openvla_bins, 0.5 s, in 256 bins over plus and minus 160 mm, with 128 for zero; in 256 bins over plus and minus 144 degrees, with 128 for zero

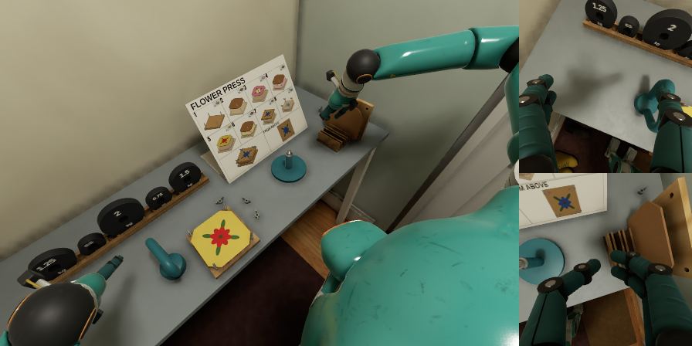R 235 -189 778, -1 24 97, 85 -52 14, 12, tips 0 -15 145, 12 14 146, -12 14 146. L -332 235 461, -45 32 83, 48 -70 53, 126, tips 0 75 145, 12 -74 147, -12 -74 147. Base. Camera 1483, -7 -62 -78

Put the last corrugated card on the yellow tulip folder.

183 80 152 134 136 119 26 128 128 128 128 128 128 128 128 128 128 128 128 128 128 128 255 128 128 128 128 128 128 128 128 128 128 128 128
